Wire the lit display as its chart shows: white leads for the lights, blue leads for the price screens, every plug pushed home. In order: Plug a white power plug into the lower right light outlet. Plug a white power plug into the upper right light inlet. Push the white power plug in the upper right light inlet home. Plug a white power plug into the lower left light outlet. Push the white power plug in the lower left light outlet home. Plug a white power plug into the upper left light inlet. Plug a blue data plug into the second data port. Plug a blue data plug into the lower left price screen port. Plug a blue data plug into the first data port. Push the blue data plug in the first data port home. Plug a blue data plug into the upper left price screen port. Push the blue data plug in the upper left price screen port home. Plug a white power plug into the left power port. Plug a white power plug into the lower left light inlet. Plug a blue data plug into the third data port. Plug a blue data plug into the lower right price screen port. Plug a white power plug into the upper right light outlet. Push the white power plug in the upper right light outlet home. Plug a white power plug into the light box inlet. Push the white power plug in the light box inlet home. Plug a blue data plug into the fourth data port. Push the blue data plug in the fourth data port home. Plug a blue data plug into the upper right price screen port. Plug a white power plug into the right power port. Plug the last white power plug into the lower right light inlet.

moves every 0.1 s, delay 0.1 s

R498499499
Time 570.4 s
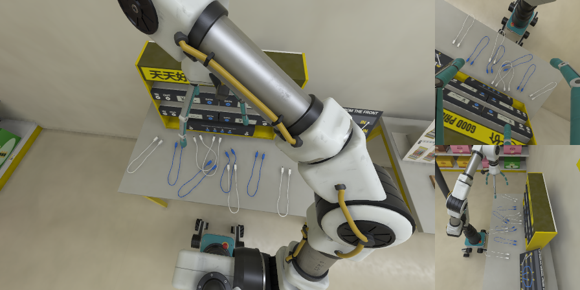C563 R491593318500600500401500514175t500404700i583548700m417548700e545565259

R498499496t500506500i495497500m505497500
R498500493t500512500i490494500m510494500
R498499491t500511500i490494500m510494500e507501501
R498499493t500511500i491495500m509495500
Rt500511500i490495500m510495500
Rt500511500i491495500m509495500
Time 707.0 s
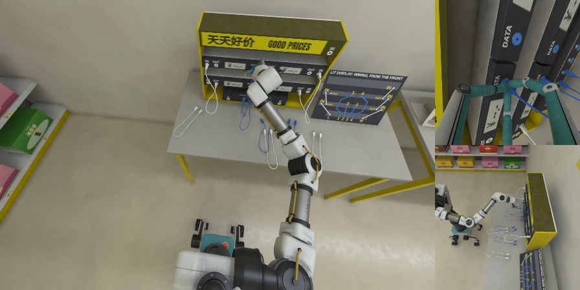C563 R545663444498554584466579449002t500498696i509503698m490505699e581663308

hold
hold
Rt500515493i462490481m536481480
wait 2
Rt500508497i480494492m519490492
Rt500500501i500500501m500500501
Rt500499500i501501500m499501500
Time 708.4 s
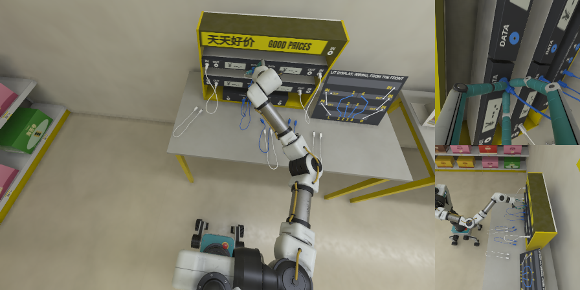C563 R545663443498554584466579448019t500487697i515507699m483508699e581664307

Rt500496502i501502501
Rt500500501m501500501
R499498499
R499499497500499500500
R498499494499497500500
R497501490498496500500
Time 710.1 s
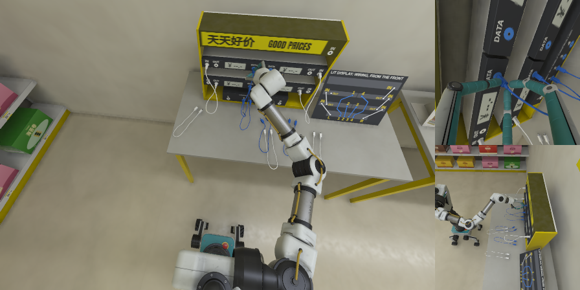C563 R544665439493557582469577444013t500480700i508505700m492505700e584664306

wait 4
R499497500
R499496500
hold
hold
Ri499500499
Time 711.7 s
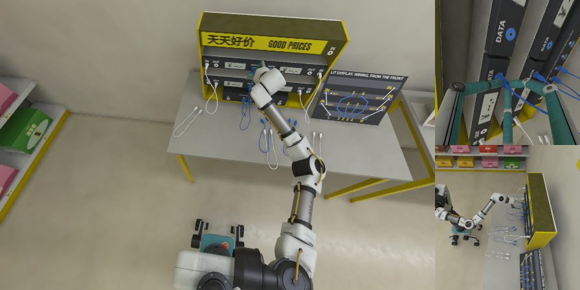C563 R544664440493557582469577444009t500484700i509505700m494504700e584664306

R499500499t500507497i489494495m510493495
Rt500511496i483490493m517489492
Rt500509497i488493495m513492494
Rm513492495
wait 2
R499498501
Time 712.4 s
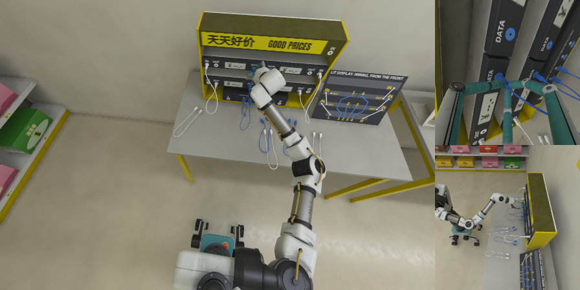C563 R544664440493557582469577444006t500486699i507504699m495503699e584664306

R499498502500500499500
R499498504499500496500
R499498506499500492500t500509497i487492494m514491493
R499498507499500489500t500510497i485491494m515489493
R499499508499501488500t500511497i483489493m517487492
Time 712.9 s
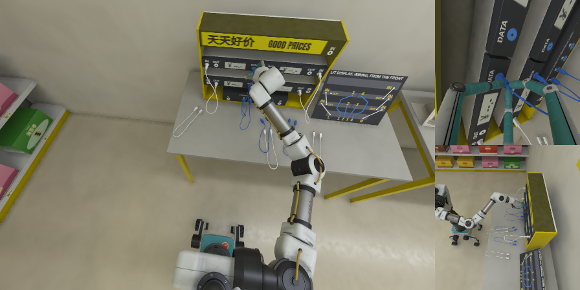C563 R544664441496558581473578443006t500488698i508506699m496506699e582662308

R499499508499501488500t500510497
R500499508499501488500
R499499506499500488500
R499499504499500488500
R499500504499500488500
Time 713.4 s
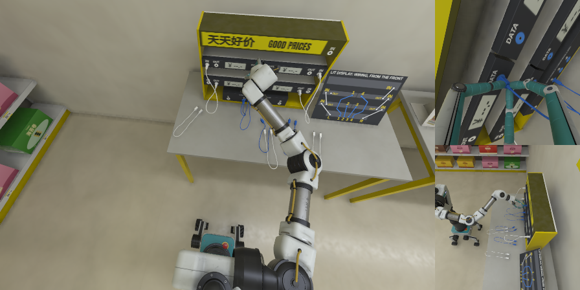C563 R544664443506560580486580441006t500489698i507507699m496507699e577658311

R499500504499500488500
hold
hold
hold
R501500502m516486492
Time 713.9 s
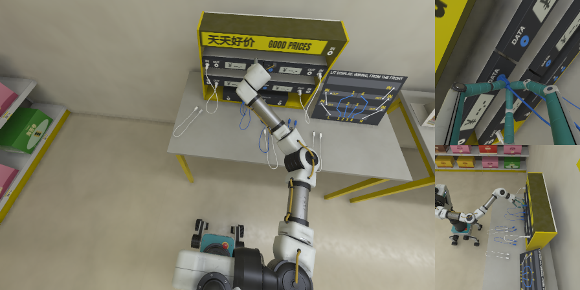C563 R544664443513560579496580440006t500489698i507507699m496507699e575656311

R501500501t500503498i491492495m508491495
R501500500t500492501i506500499m492500499
R500499498500500499500t500485502i515506501m482506501
R499498491t500485502i518508501m481508501
R496496481t500492501i511506501m487507501
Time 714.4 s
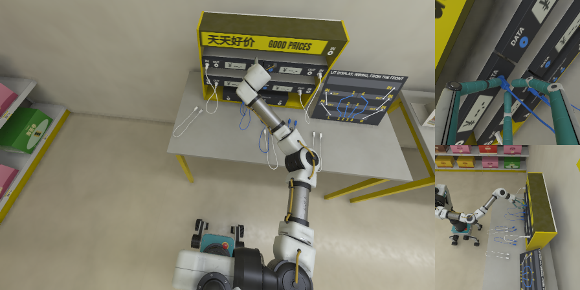C563 R545664441513560579496580440035t500474699i520512699m480512700e576656310

R494496469m496502500
R494497459
R493499451499500501500
R493500446499501502500
R492499444498501503500
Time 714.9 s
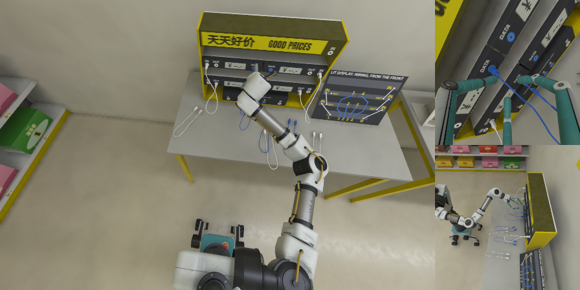C563 R542664425513560579496580440043t500472700i524514699m476514700e586661305

R492500445498500503500
R493500450498500503500
R493500458498500502500
R495500468498500502500
R496499477
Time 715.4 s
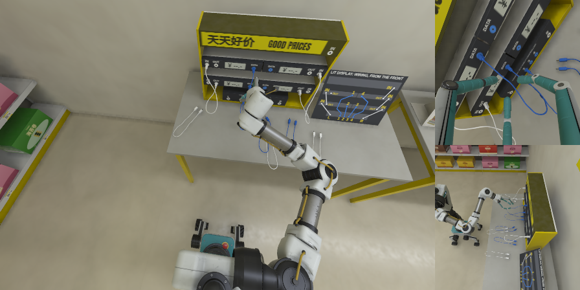C563 R540664405511561578492579439043t500472700i524514699m476514700e594665301

R497499486
hold
hold
hold
hold
hold
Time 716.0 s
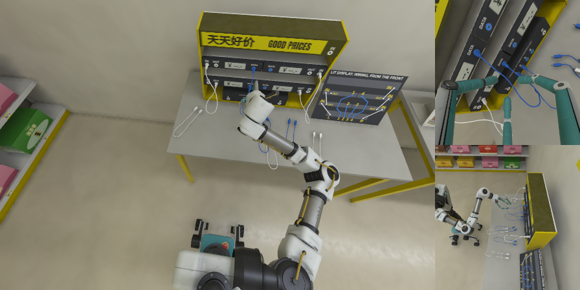C563 R539664402510562578492578438043t500472700i524514699m476514699e595665300

B501505500
B502514500
B504526500
B506537500
B507546500
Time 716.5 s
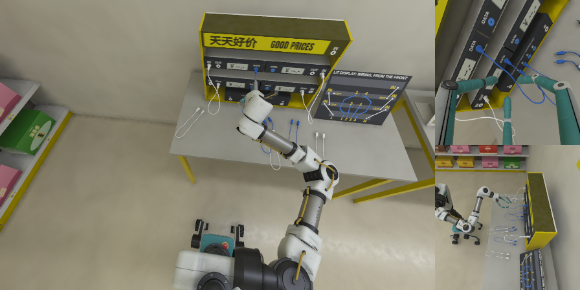C563 R536664402510562578492578438043t500472700i524514699m476514700e590665301

B508553500
B509558500
B510563500
B511565501
B511566501
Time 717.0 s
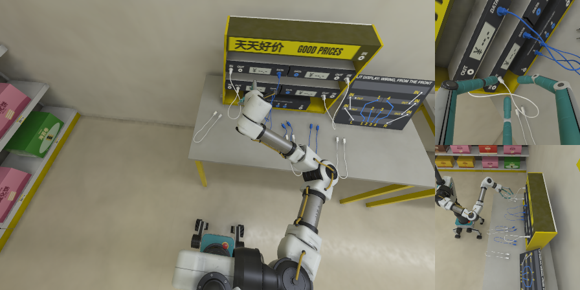C563 R537664402510562577492578438043t500472700i524514699m476514700e593665301

B510566500
B510564500
B509559500
B508553500
B507546501
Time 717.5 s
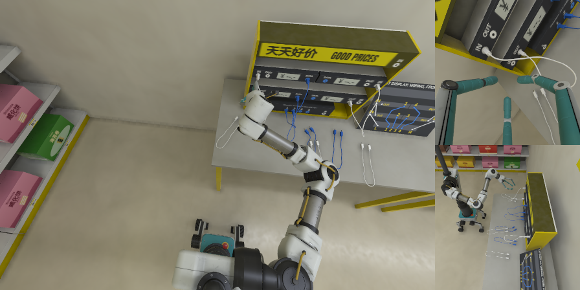C563 R540664402510562577492578438043t500472700i524514699m476514700e597665299

B506537501
B505527500
B503516500
B501506500
hold
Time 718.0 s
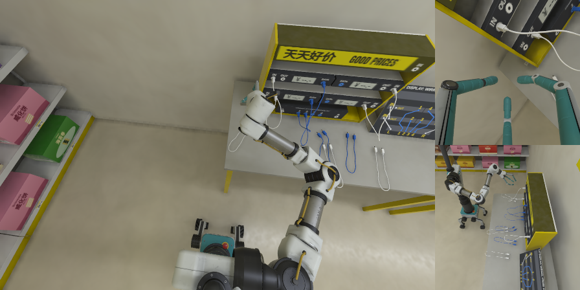C563 R541664402511562577492578438043t500472700i524514699m476514699e599665299

hold
hold
hold
hold
R497505499500504500500
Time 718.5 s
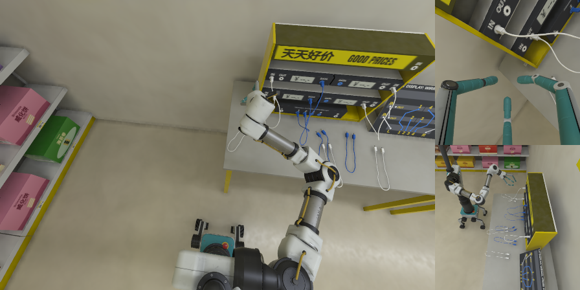C563 R539664402510562577492578438043t500472700i524514699m476514700e595665300

R499514499500508500500
R502531500500511500500
R505545500500513499500
R508556500500513499500
R509560500500513500500
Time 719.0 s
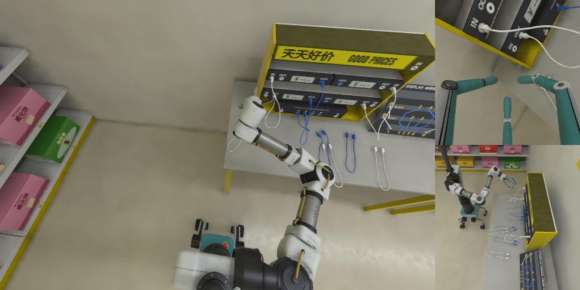C563 R542678402522563575483578440043t500472700i524514699m476514699e593672300

R509561500500513500500
R509562500500513500500
R508562500500513500500
R508562500500513500500
R508561502500513500500
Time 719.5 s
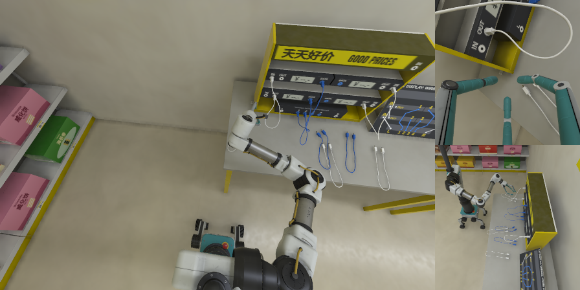C563 R547705402535563569471578444043t500472700i524514699m476514699e590685298

R508559505500512499500
R505552509500510499500
R503543511500507499500
R501532510500505500500
R501522508
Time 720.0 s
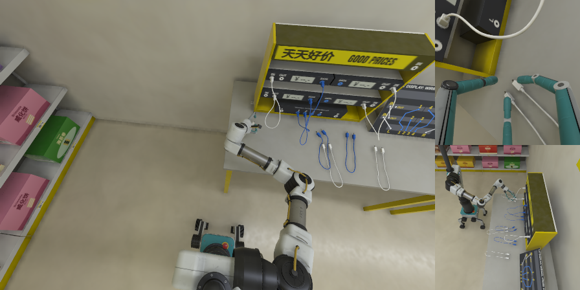C563 R550726405545563564464578448043t500472700i524514699m476514699e583693298

R500512504
hold
hold
hold
R501505500t500503500i498499500m503499500
R502510501t500505500i496498500m504498500
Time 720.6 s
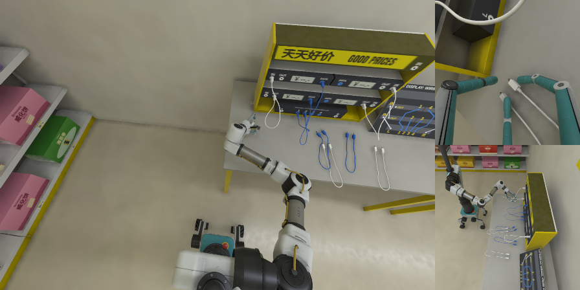C563 R551730407545563563464578449043t500472700i524514699m476514699e582694298

R502513501t500505500i496498500m504498500
R501511501501500500500t500505500i496498500m504497500
R500507500t500505500i496498500m504497500
R499505499t500505500i496498500m504498500
Rt500505500i496498500m504498500
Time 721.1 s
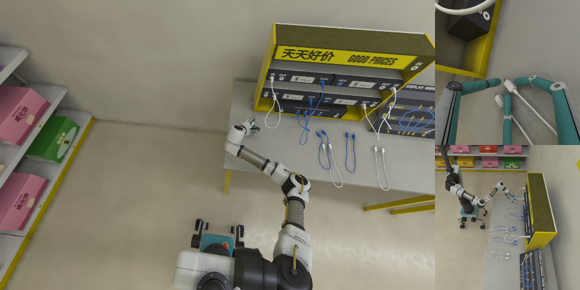C563 R552735407545563563463578449026t500481700i518510699m483510699e582696297

R499502499t500505500i496498500m504498500
R499502499t500505500i496499500m504498500
R499502499t500505500i496499500m504498500
R499502499t500505500i496499501m504499501
R499502500t500505500i501502501m500502500
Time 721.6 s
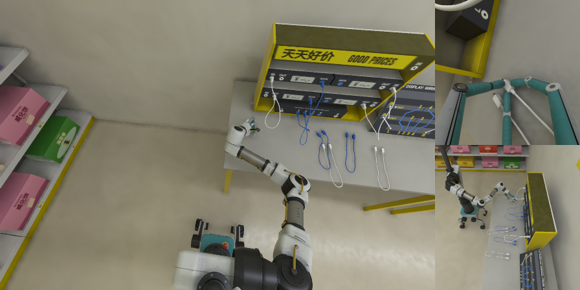C563 R552736407545563564464578449011t500489700i512505699m488505699e582697297

Rt500503499i497500499m503500499
Rt500506497i492497497m509497497
Rt500509495i487495495m513494495
Rm512495496
Rt500509497i488496496
hold
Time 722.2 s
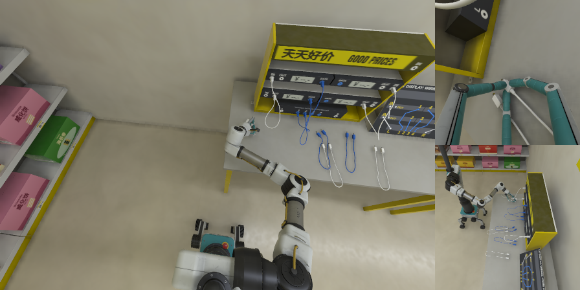C563 R552736408545562564464578449008t500491698i511504698m490504699e582697297

hold
R499491499
R499483499
R499482499
Rt500505499i487495496m513495495
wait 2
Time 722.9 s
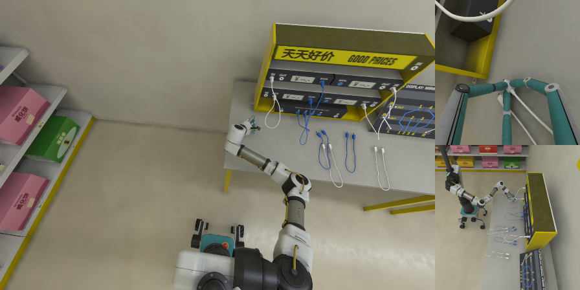C563 R552732407545563564464578449007t500494698i511505699m490505699e583695297

hold
R497494490500499499500t500506497i484493493m516493493
R496490479500497497500t500512495i478490490m523490490
R498488461499494495500i477489489m523490489
R503489447499492493500
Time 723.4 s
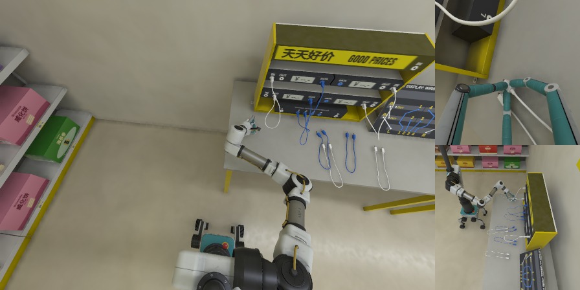C563 R551730403545562564466579448005t500495698i510505699m490504699e586695295

R515492442499490492500m524490489
R528494446498489491500i476490490
R544496459498488491500
R556497472498489491500
R563498483499489491500
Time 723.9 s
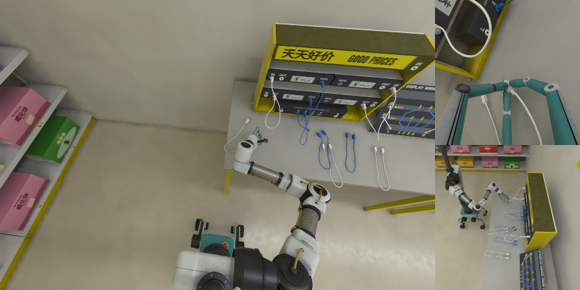C563 R561727383541558570484580443005t500495698i510504699m490504699e608694279

R565498490499489491500
R563498503498488491500i476491489m524491489
R558498517498488491500
R547498535498488491500e516479487
R534498549499489491500e503486504
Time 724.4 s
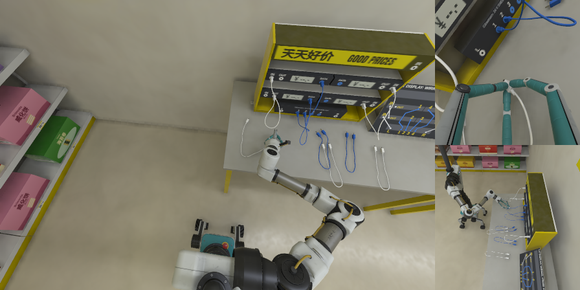C563 R587727384536555575504580440005t500495697i510505698m490504699e623685264

R523497558500490492500e492491519
R515498561500491494500t500510497i475491489m525491489
R510498556500494495500
R505497548500496497500
R502497536
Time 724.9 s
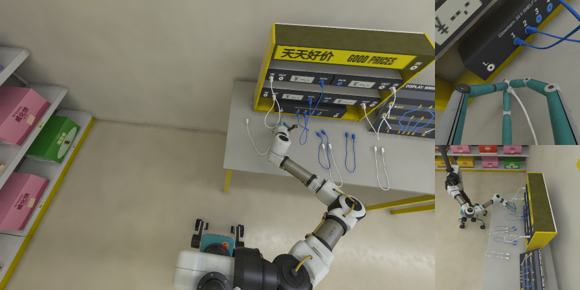C563 R596727408532552579520578440005t500495698i510505698m490504699e617682274

R500497525500498499500i476492489m525492489
R500498514
hold
hold
hold
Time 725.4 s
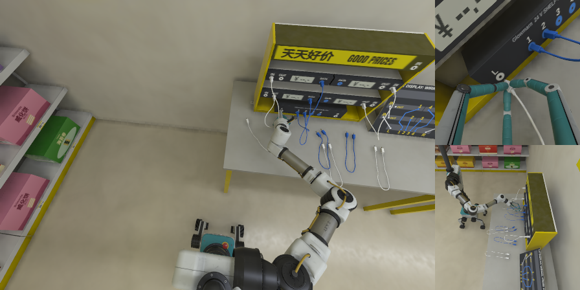C563 R597726417531552579522577440005t500496698i510506698m490505699e614682278

Rt500508497i475492489m525493490
hold
R499499501502499499500
R500499504505496499500
R500500506506495498500
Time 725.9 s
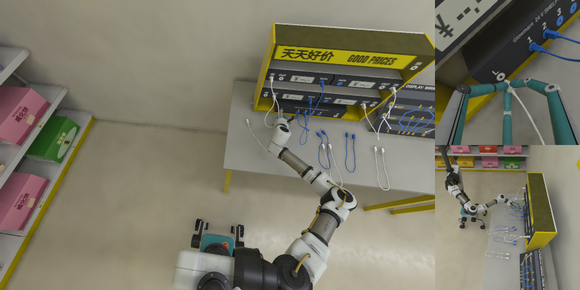C563 R597726417531551580523578442005t500496698i510506698m490505699e614683277

R501500506
R500499506
R499498505501499500500
R499498505
R499498504
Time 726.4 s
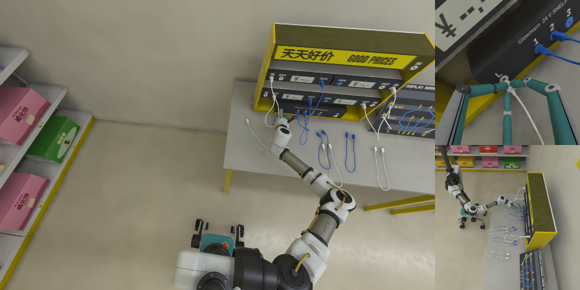C563 R597726420528547584526580446005t500496698i510506698m490505699e614684277

Rt500507498m526493489
R499498502t500506498
Ri474492489
hold
hold
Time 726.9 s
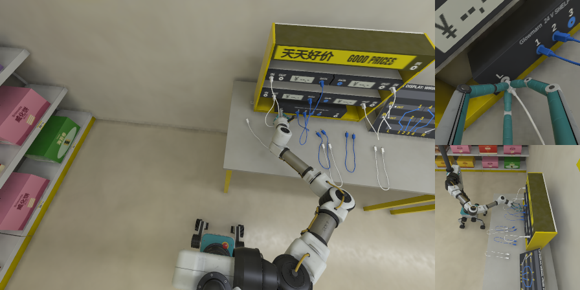C563 R597726421528547584526580446005t500496698i510507698m490506699e614684278

R501497503501500506500t500513495i464486482m536486482
R502497505502500511500t500514494i462484480m538485480
R503497506502500516500t500514494i462484479m539485479
R504497507503500517500t500513495i464485482m537486481
R504497507503500518500t500512495i464485481
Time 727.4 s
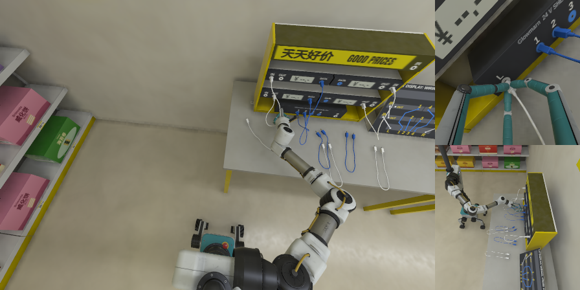C563 R597726423522549584516584447004t500498697i510507698m491506699e615684277

R504497506503500518500
R504498506503500518500t500511496
R504499505503499517500
R503499504502499514500
R502499504502500510500
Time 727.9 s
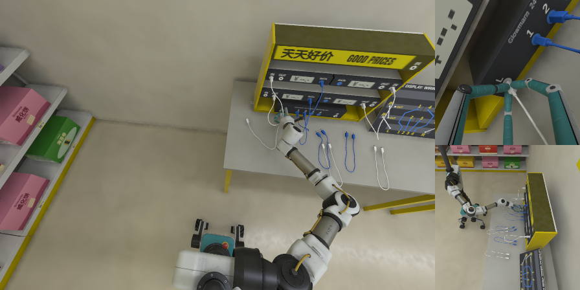C563 R598726424509550586494587451004t500499697i510507698m491507699e617684274

R501499503t500510496m538486480
hold
hold
hold
R499499501t500505498i480492492m520493491
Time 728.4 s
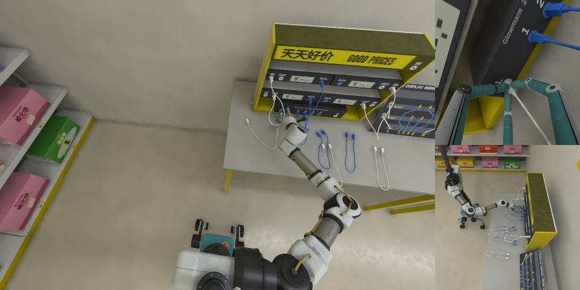C563 R598726424506549587488587452004t500498697i510507698m491507699e618684273

R499499499500500500500t500501500i500500501m500500501
R499499498t500499500i501500500m499500500
R498498496t500498500i501500500m499500500
R497498490t500498500i501501499m499501499
R495496482t500498500i501501500
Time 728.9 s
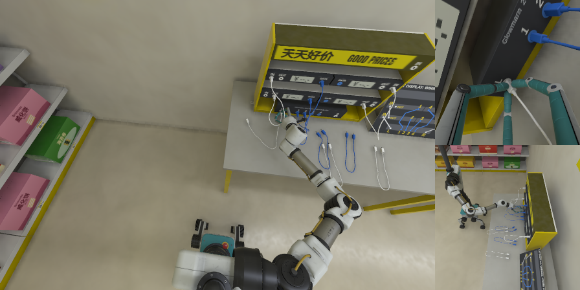C563 R598726422506549587488587451010t500496697i513508698m488508699e618684271

R486496470500499500500t500487501i508505500m493504500
R476495461499498500500t500480502i514507501m488506501
R470496451499497499500t500483502i511505501
R471496444498496499500t500491501i504502501
R475497439498495499500i499499500m499500500
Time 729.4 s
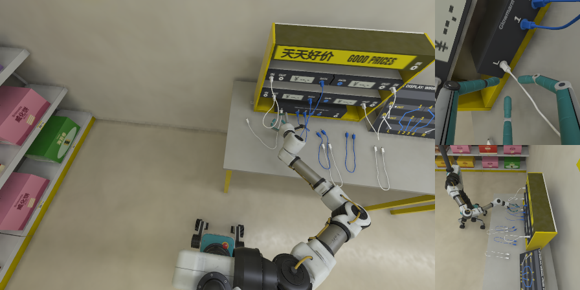C563 R589725406504550586490586450042t500474699i526515699m476514700e625684260

R478498437498494499500i498499500
R473499440497492498500
R466499448496491498500
R453498466495489497500
R443498484495489497500
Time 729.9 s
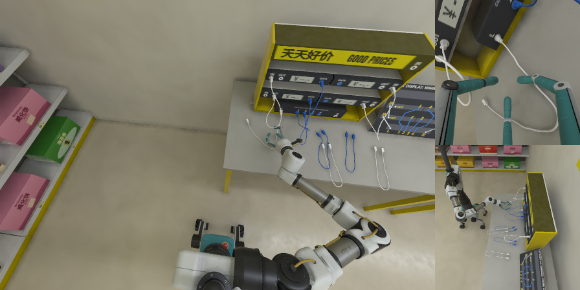C563 R576725383496554584498584446042t500473699i524514699m476514700e631680248

R436498500495488497500
R436499510494488497500
R442499524495488497500
R451500537495490498500
R464503550496492498500
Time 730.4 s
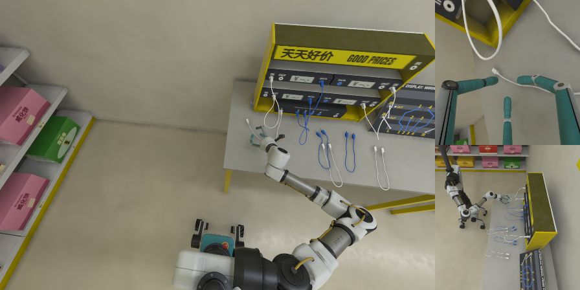C563 R550726388484560578511580441042t500473699i524514699m476514700e623682265

R476504557497494499500
R487507554499496499500
R494507546
R498507534500499500500
R500505524
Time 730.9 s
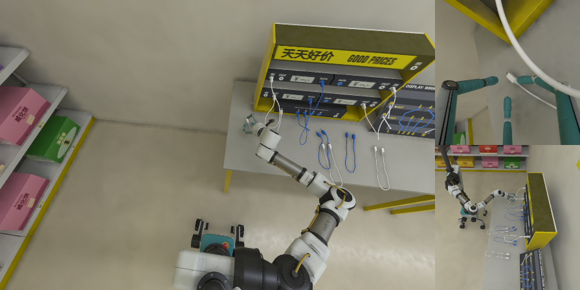C563 R544729409480563575516578439042t500473699i524514699m476514700e612682280

R500503513
hold
hold
hold
hold
R499505499t500505500i496498500m504497500
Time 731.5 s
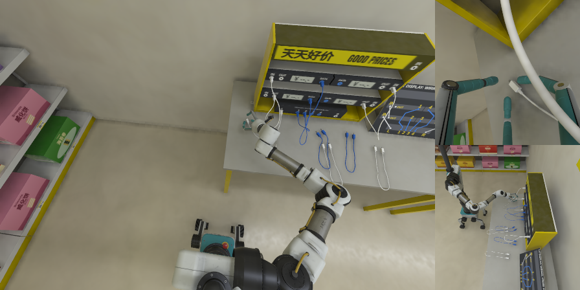C563 R545730413480563575516578439042t500473699i524514699m476514700e610682282

R499511500500500499500
R500514500t500505500i496497500m504498500
R499512500t500505500i496497500m505498500
R499507499t500505500i496498500m504498500
R499504499t500505500i496498500m504497500
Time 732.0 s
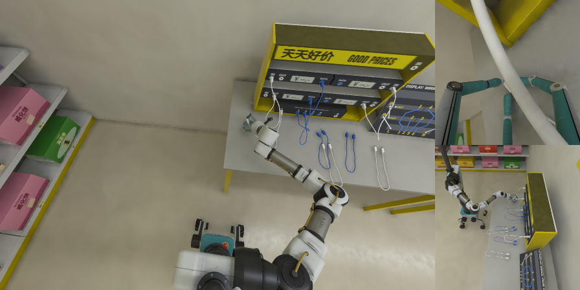C563 R545735413481563575516578439025t500482699i517510699m483509699e609685282

R499502499t500505500i496498500m504498500
R499502499t500505500i496498500m504498500
R499502499t500505500i496499500m504498500
R499503499t500505500i496499500m504499500
Rt500505500i500501500m500501500
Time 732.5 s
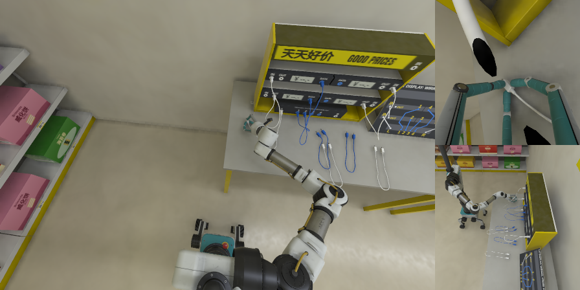C563 R545736413481563575516578439011t500490700i512505699m488505699e609685282

Rt500502500i498501500m502500500
R499502500t500505498i493498498m508497498
Rt500509496i487495496m513494496
Rm512495495
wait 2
R499492499
R499484499
R499483499
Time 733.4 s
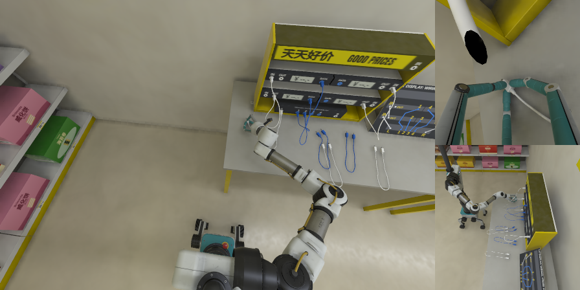C563 R545735413481563575516578439007t500493698i511505699m490504699e610684282

hold
R499494499t500505498i487494495m513495495
hold
hold
hold
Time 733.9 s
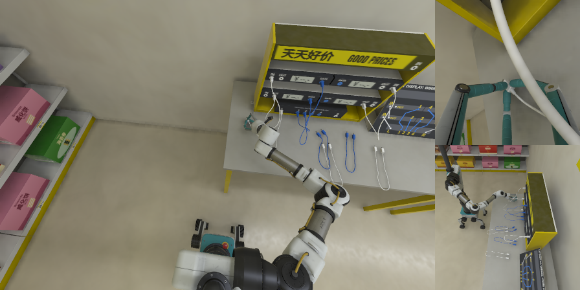C563 R545732413481563575516578439007t500494698i511505699m490504699e610683282

R498489497501502499500t500510496i481492492m519492492
R496478496502504497500t500513495i477490490m522490490
R495461494502507495500m523490490
R495449493503510493500t500511496i477489490
R496439492503512492500
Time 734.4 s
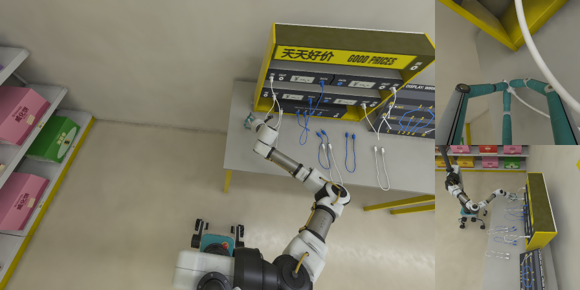C563 R544724412487562577516578440005t500495697i510505699m490505699e609680284

R499437492504513491500i476489489m524490490
R509439493504514490500
R519447496504515490500
R534462502504515490500
R543477509503513491500
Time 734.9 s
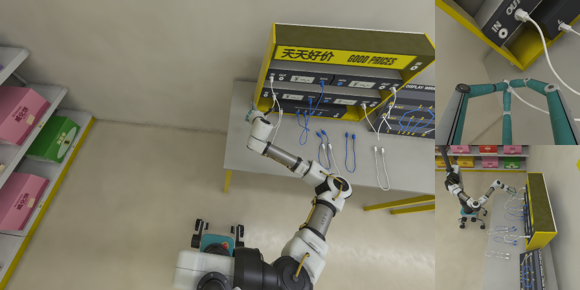C563 R550699410510558581515580441005t500495697i510505699m490504699e607671289

R539489519502510493500
R528494526502507495500i476490489m524491489
R514497526
R506498521501502498500
R502498512
